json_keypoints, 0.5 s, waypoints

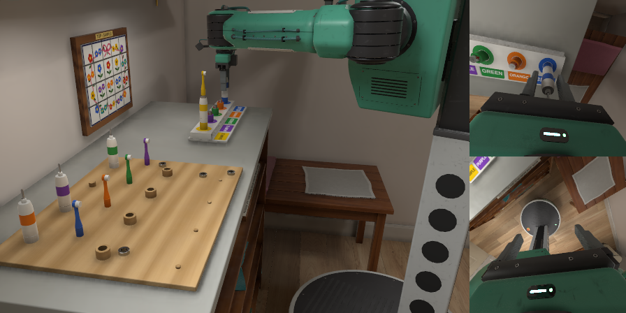R 302 -159 336, 0 0 -100, 0 -100 0, 110. L 677 -111 94, -1 -1 -100, 38 -92 1, 40. Base. Camera -154 1152 426, 49 -79 -38, -85 -53 2
{"right": {"points": [302.4, -158.9, 456.3, 302.1, -93.9, 336.3, 302.1, -223.9, 336.3]}, "left": {"points": [678.3, -109.2, 214.5, 688.6, -138.2, 94.8, 665.9, -83.2, 94.2]}, "base": [0.0, 0.0, 0.000]}

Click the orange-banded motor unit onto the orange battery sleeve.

{"right": {"points": [302.3, -158.9, 456.2, 302.0, -93.9, 336.2, 302.0, -223.9, 336.2]}, "left": {"points": [678.0, -109.1, 229.2, 688.9, -139.4, 109.5, 665.3, -82.1, 108.9]}, "base": [-0.1, 0.1, 0.000]}
